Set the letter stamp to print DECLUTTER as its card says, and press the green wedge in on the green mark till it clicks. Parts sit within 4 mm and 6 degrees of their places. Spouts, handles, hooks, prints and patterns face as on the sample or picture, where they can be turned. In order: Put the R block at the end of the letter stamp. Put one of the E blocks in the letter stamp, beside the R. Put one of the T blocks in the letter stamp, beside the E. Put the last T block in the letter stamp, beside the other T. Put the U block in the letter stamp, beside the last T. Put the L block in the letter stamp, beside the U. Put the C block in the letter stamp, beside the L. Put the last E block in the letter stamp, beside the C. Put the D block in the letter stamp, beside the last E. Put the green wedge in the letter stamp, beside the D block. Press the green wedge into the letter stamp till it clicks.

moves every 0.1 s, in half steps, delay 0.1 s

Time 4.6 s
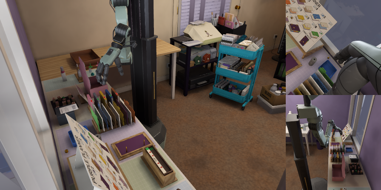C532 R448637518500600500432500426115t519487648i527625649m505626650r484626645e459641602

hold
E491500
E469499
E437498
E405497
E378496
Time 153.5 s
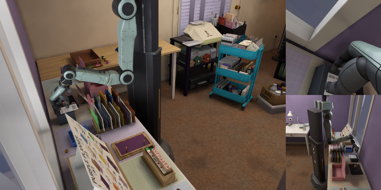C532 R360690528509598520403513481017t519531649i520582650m508552589r486548579e460653557

R445502597510490507500
R474514598508492504500
R505530599508496501500
R529542601507498500500
R542548589506502498500
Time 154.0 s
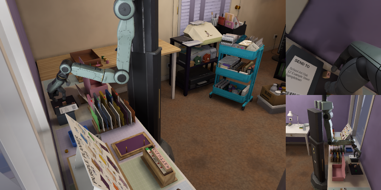C532 R348692555504596527404511475017t519531649i520582650m508552589r486548579e457653559

R546544571
R539540548503502498500
R526536528
R511530512502502499500
R502526503
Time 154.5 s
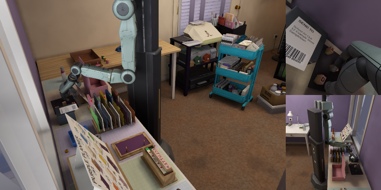C532 R359705573507595529404514476017t519531649i520582650m508552589r486548579e468654560

R500518500
hold
hold
R500508500
R500516500
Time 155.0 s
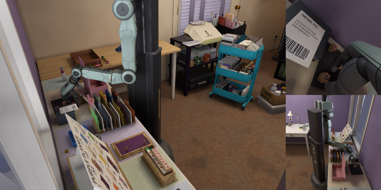C532 R359708573507595530404514477017t519531649i520582650m508552589r486548579e469654560

R500522500
R500522500
R502518499
R502512499
hold
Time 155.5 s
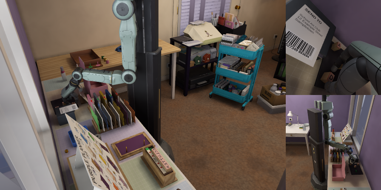C532 R359713573507595530404514477017t519531649i520582650m508552589r486548579e469654560

hold
hold
R500500500t500503500i500497500
Rt500505500i500493500
Ri500495500
Rt500504500i500495500
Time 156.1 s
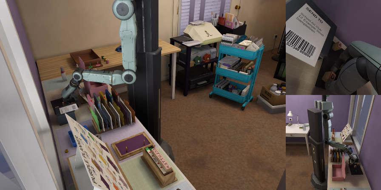C532 R359714573507595530404514477012t519534649i520578650m508553589r486548579e469654560

Rt501500500i500499500
Rt501505498i501493498m500500499r500500499
Rt501512497i502487496m500500496r500500496
Rt501516496i502484495
Rm500500496r500500496
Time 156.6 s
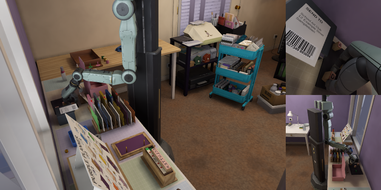C532 R359714573507595530404514477008t519536648i521575650m508553586r486549576e469654560

Rt502515496m500500496r500500497
Rm500500496r500500497
Rm500500496r500501497
hold
R500496500m500500496r500501497
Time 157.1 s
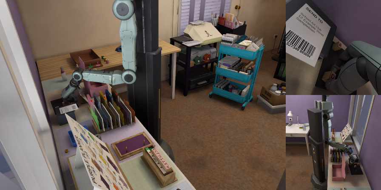C532 R359714573507595530404514477008t519537648i521575650m508553581r486549572e469654560

R500486500
R500468500m500500497r500501497
R499446498m500501498
R494434489501498502500
R486426475503490500500m500501499r500501499
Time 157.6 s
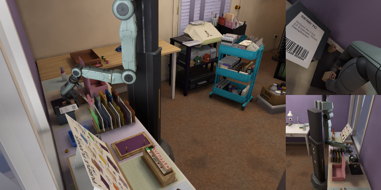C532 R359705573506595530404514477008t519537648i521575650m508554577r486551568e469654560

R482420456504482499500
R479412436506474501500
R484412422505468504500
R494412412505462504500
R512422406505458504500
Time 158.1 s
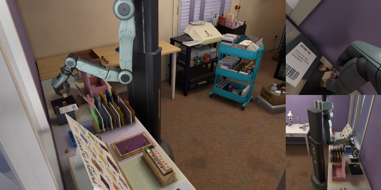C532 R354682557496594535411513456009t519537648i521575650m508554576r486551567e462654560

R528436404505456504500
R548454404504452502500
R569476405502448499500
R583494407499446496500
R590504414500448493500
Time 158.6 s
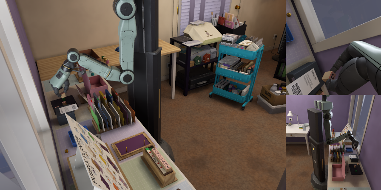C532 R366669531478592534439514422009t519537648i521575650m508554576r486551567e463654558

R593506417500448490500
R593508417500448487500
R594506416502448483500
R596504418504446482500
R596506422504444482500
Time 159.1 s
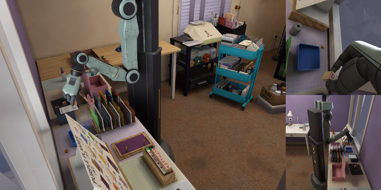C532 R392670507474593524484520403009t519537648i521575650m508554576r486551567e470654560

R599510425502444483500
R601512428502440483500
R602512430502438486500
R602514433500438487500
R600516437497436490500
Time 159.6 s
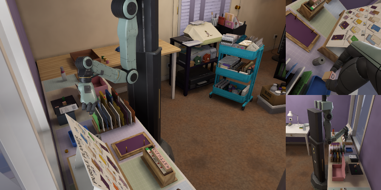C532 R419672487475596513540523411009t519537648i521575650m508554576r486551567e467654558

R599518442497436492500
R599518445495436494500
R600518447494436495500
R601520448492436496500
R604520451492436496500
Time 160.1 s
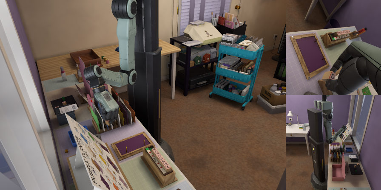C532 R446677471475597495585519450009t519537648i521575650m508554576r486551567e466654554

R605520453491436494500
R605522453491436494500
R605524450492438493500
R609526448492440493500
R606526447494444492500
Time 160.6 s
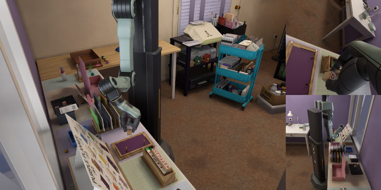C532 R476683457487596477599515506009t519537648i521575650m508554576r486551567e466652544

R598522454494450492500
R585518463494458492500
R566516475497468492500
R544516485498480494500
R522520493498490497500
